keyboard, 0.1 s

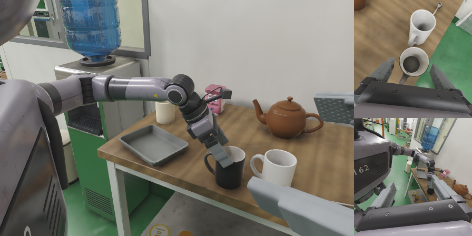R 101 113 172, -55 27 79, 68 -41 61, 94. L 124 384 576, 57 82 -6, -9 -1 -100, 94. Camera 488, 0 44 90, 100 1 0

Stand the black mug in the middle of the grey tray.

L> d7 f10 s1
